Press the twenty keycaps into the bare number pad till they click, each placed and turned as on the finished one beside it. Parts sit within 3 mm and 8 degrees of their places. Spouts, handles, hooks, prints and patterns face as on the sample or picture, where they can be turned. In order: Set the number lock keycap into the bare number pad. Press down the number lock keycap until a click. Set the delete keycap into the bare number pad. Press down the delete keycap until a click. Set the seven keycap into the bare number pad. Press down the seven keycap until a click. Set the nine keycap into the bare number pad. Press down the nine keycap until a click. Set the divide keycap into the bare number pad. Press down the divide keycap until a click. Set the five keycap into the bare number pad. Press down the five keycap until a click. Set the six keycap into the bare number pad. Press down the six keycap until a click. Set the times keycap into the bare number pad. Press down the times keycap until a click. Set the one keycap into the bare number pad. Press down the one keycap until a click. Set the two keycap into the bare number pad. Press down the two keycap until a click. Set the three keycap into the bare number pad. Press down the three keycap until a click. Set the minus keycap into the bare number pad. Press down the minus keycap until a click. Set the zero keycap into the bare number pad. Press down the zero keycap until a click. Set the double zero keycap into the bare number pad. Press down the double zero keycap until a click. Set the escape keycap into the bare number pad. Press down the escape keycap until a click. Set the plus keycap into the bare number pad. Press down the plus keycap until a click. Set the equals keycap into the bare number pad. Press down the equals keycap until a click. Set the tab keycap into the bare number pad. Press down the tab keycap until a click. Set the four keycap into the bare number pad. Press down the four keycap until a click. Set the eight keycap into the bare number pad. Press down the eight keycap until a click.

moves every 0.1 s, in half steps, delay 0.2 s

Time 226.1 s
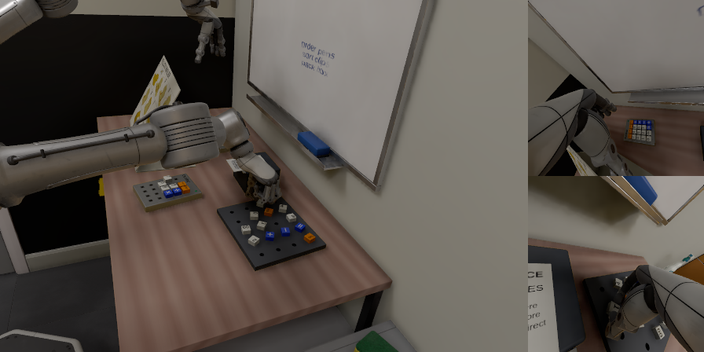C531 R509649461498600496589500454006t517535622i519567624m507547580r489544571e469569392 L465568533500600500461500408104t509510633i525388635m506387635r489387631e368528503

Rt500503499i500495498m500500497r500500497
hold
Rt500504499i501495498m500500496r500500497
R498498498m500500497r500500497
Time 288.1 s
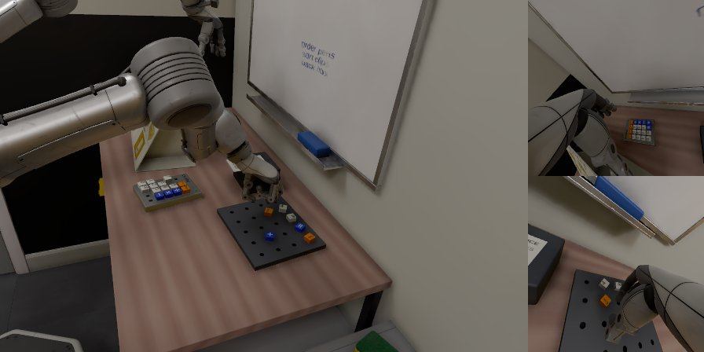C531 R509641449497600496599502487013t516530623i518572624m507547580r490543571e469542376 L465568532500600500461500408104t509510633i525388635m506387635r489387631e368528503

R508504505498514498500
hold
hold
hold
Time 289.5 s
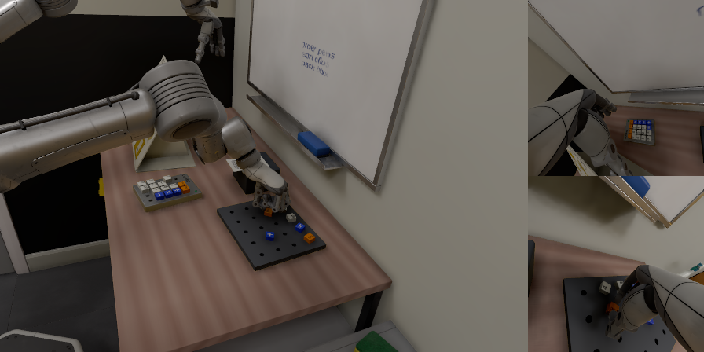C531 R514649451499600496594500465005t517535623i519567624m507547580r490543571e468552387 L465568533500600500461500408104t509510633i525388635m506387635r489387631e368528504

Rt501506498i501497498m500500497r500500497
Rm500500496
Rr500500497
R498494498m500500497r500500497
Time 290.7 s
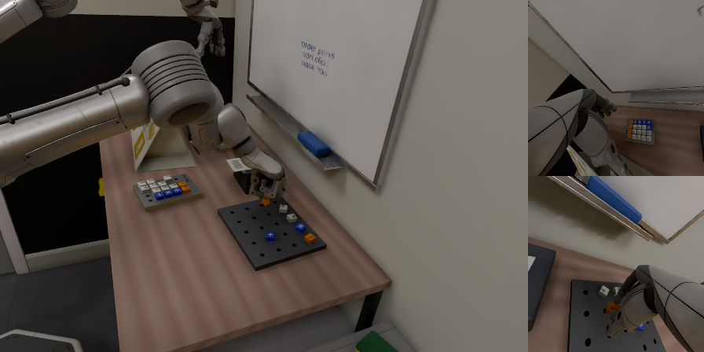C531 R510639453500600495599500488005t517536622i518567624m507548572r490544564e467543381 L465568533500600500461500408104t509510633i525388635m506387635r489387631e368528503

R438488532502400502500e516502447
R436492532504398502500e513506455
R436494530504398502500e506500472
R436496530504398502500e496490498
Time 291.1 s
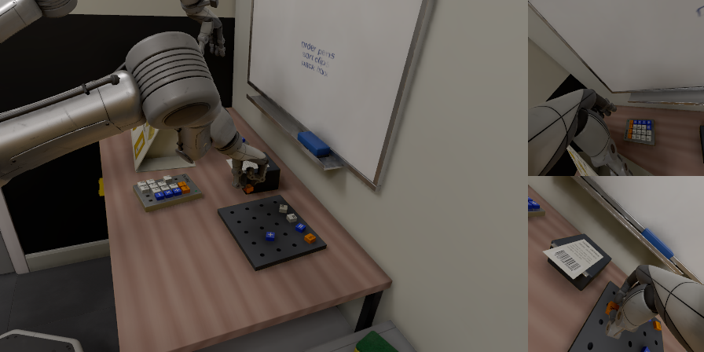C531 R497635460503600497583500556005t517536622i518567624m507548572r490545564e470539369 L465568532500600500461500408104t509510633i525388635m506387635r489387631e368528503

R438498530504400504500
R446500528504414504500
R460494525504432500500e435440602
R464490522504442500500e461480573
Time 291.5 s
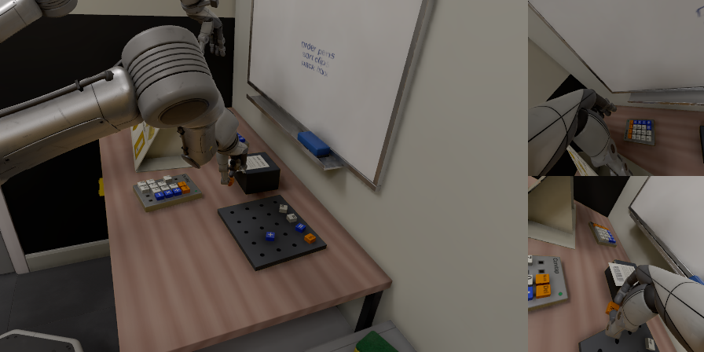C531 R484635466502600500524500597005t517536622i518567624m507548572r490545564e468535368 L465567532500600500461500408104t509510633i525388635m506387635r489387631e368528503

R457498519500434502500e491520549
R448506520498416504500e505548550
R440508526498404504500e512572555
R436506530500400504500e518596553
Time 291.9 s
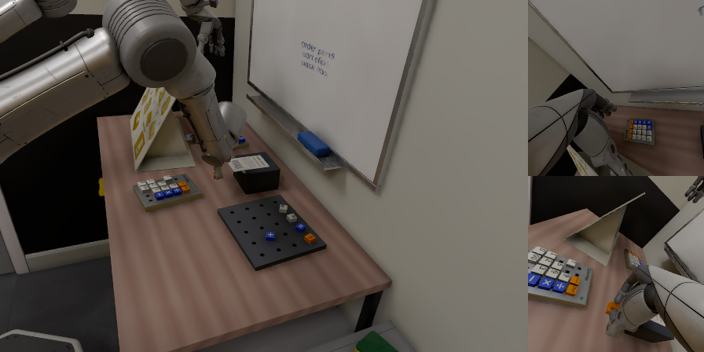C531 R476634472502600503476497597005t517536622i518567624m507548572r490545564e460529382 L465568533500600500461500408104t509510633i525388635m506387635r489387631e368528503

R436506530500398504500e514614559
R438508530498398502500e501628574
R440510530498400502500e480634593
R440514530496400502500e444622614
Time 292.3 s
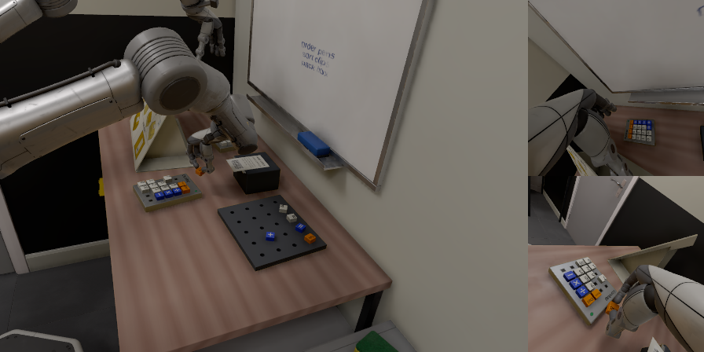C531 R463635478498600502418497557005t517536622i518567624m507548572r490545564e462545393 L465568533500600500461500408104t509510633i525388635m506387635r489387631e368528504

R442516530496406502500
R444514528498416500500
R454514521498434500500
R467514512498456500500
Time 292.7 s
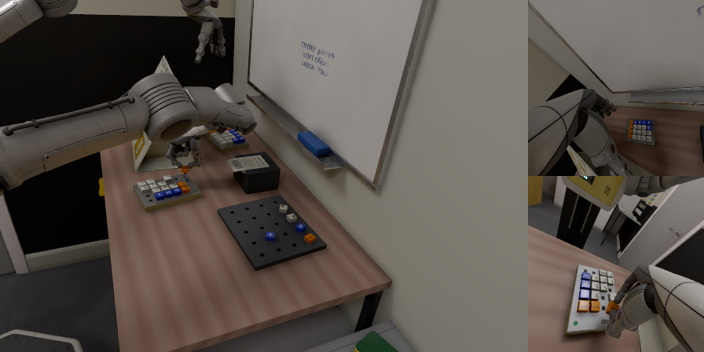C531 R451638484497600499401497489005t517536622i518567624m507548572r490545564e453566413 L465568533500600500461500408104t509510633i525388635m506387635r489387631e368528503

R480512503500476500500t500505499i501495498m500500499r500501500
R490506495500490500500
Rt500505499
Rt500504498
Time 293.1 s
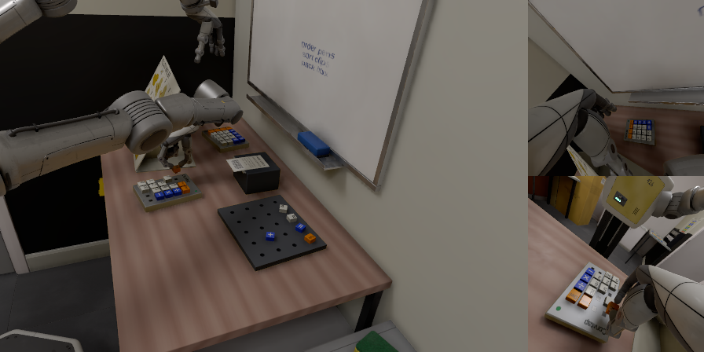C531 R445640488497600497411496455005t517536623i518567624m507548572r490545564e439580425 L465568533500600500461500408104t509510633i525388635m506387635r489387631e368528503

Rt500504498
Rt500505498
Rt500505499
Rt500505499
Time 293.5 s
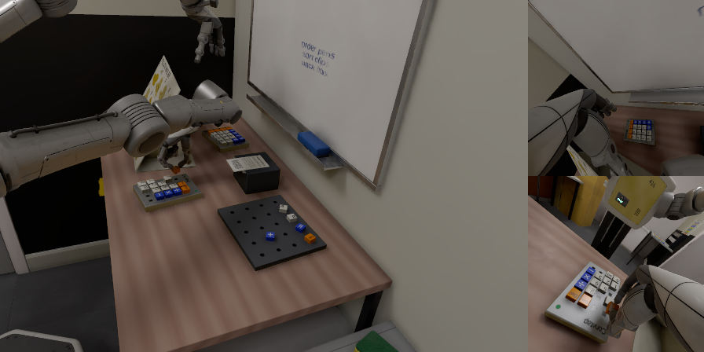C531 R444641488497600497411496454005t517536623i519567624m507548571r490545564e438581426 L465568533500600500461500408104t509510633i525388635m506387635r489387631e368528503

Rt500505498
Rt500505498
R497500492t500505498
R495512490502498498500t500505498
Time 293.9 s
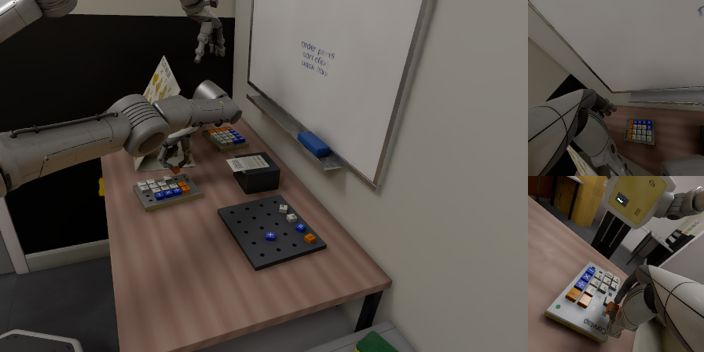C531 R444641488498600497411496454005t517536623i519567624m507548571r490545564e438581426 L465568533500600500461500408104t509510633i525388635m506387635r489387631e368528503

R495522488504498496500t500505498
R497520488t500505498
R497512492t500505499
R498510494t500505499
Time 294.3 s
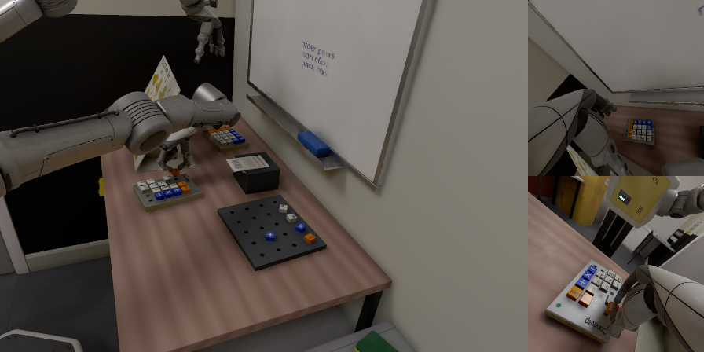C531 R444644488499600498412498453005t517536623i519567624m507548571r490545564e440579425 L465568533500600500461500408104t509510633i525388635m506387635r489387631e368528504

R498508496t500505498
Rt500505498
Rt500505498
Rt499505498
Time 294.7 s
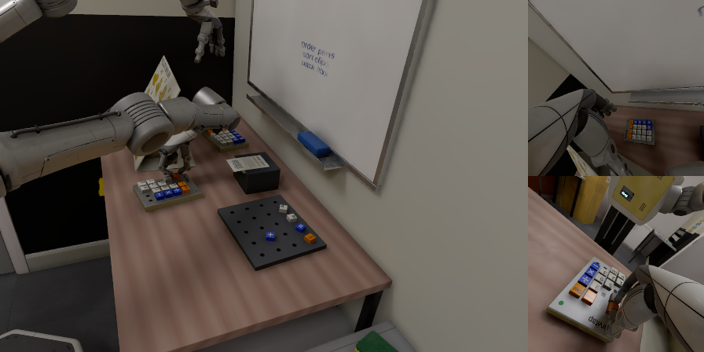C531 R444646488499600499412499453005t517536623i519567624m507548571r490545564e440580425 L465568533500600500461500408104t509510633i525388635m506387635r489387631e368528504

Rt499505498
Rt499505498
Rt499505498
R497498492t499505498
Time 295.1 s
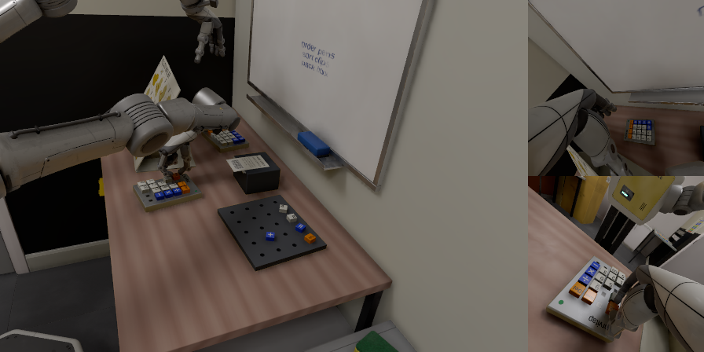C531 R444647488499600499412499453005t517536623i519567624m507548571r490545564e440580425 L465568533500600500461500408104t509510633i525388635m506387635r489387631e368528504

R495498488t499505498
R497496490t499505499
Rt499506499
Rt501505499i500499500
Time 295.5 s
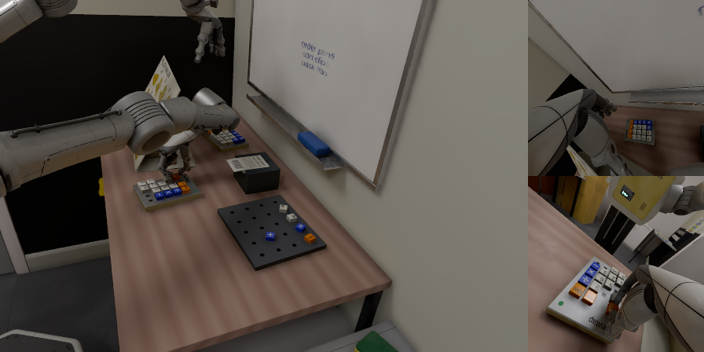C531 R444647487499600499412499453005t517535622i519564623m507548571r490545564e441579424 L465568533500600500461500408104t509510633i525388635m506387635r489387631e368528504

Rt501505498
Ri500499500
hold
Rt500504499
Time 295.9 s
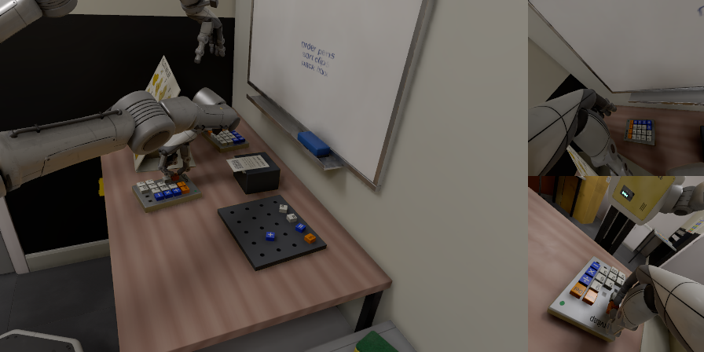C531 R444646487499600499412499453001t518538622i519562622m507548571r490545564e441578424 L465568533500600500461500408104t509510633i525388635m506387635r489387631e367528504

hold
R496498494
Ri500499500
Rt500503499
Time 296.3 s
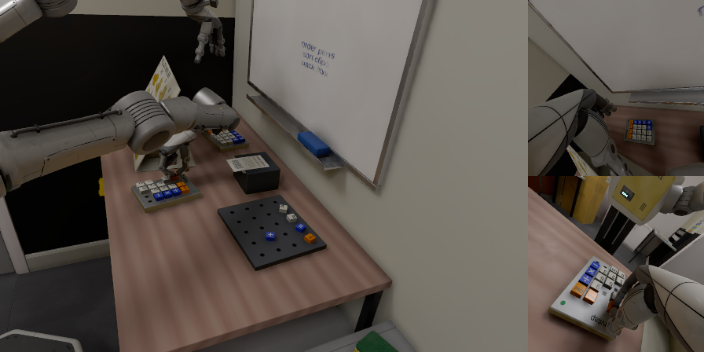C531 R444646487499600499412499453000t518540622i519562622m507548571r490545564e441578424 L465568533500600500461500408104t509510633i525388635m506387635r489387631e367528504

hold
Ri500499500
hold
Rt500502500
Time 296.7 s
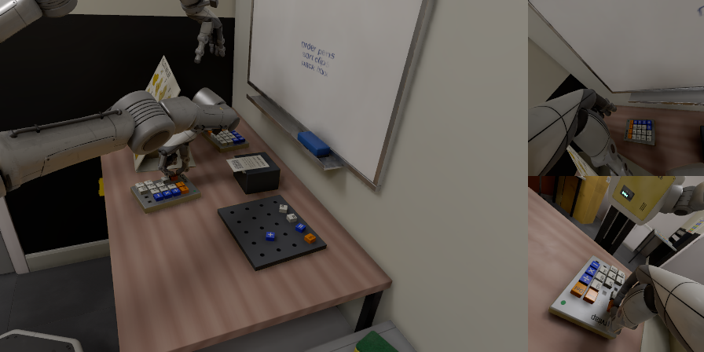C531 R444646487499600499412499453000t518541621i519561622m507548571r490545564e441578424 L465568533500600500461500408104t509510633i525388635m506387635r489387631e368528503

Ri500499500
Rt500501500
Rt499495501i499502502m500499505r500499506
Rt499492501i499506501
R498500494t498489501i499509501m500500504r500499505
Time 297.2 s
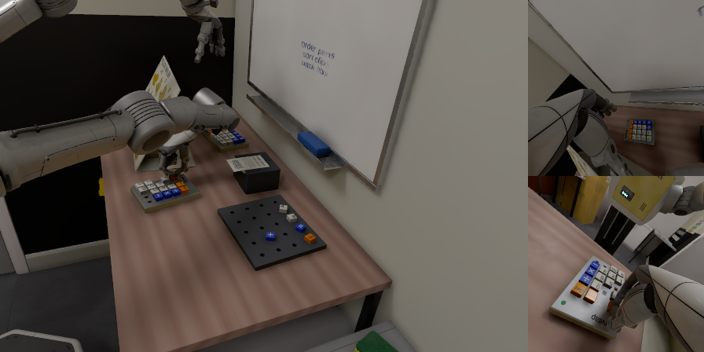C531 R444646487499600499412499453000t519543621i519560622m507548571r490545564e441578424 L465568533500600500461500408104t509510633i525388635m506387635r489387631e368528504

Rt499491500i499510500m500500502r500499503
R498498494m500500502
R496494494i499506501m500500502
R498488494m500500503e498510498
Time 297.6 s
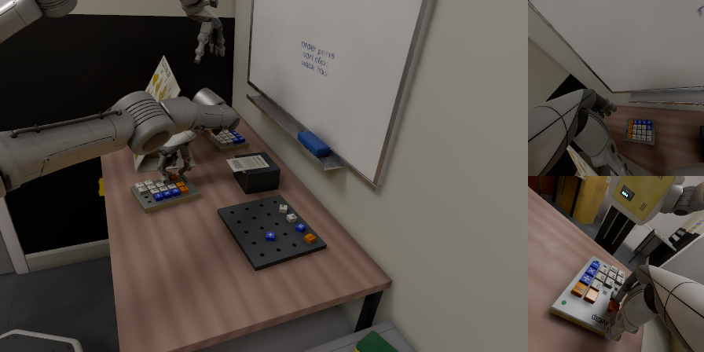C531 R444647487499600499412499453010t517532622i518570623m507547577r490544571e441579424 L465568533500600500461500408104t509510633i525388635m506387635r489387631e368528503

R500484498504500496500i500499500e504498498
R504486500507500490500
R506490502509500485500
R508498505509500483500
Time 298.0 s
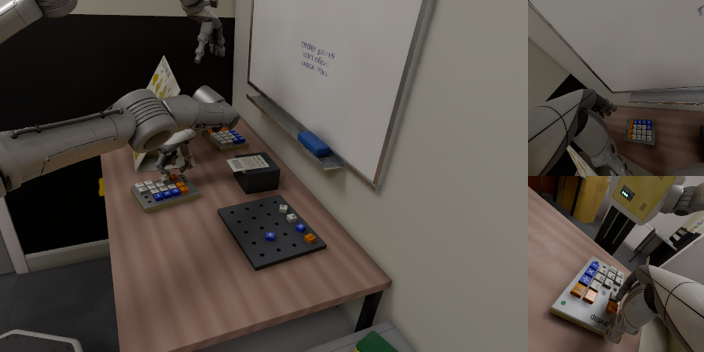C531 R444645487501600500412501453013t516530622i518573624m507547580r490543572e442577423 L465568533500600500461500408104t509510633i525388635m506387635r489387631e368528503

R506506504507500486500
R502518498
R500524496502500500500
R500528496
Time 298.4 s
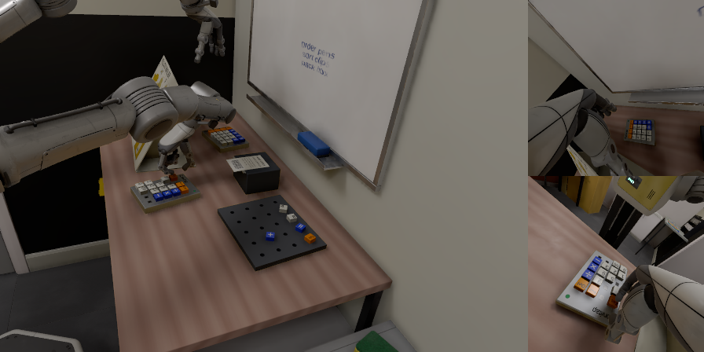C531 R446645489511599505412512453013t516530622i518572624m507547580r490543572e444571422 L465568533500600500461500408104t509510633i525388635m506387635r489387631e368528503

R500526496
Ri498506505
Ri498508506
Ri498510507
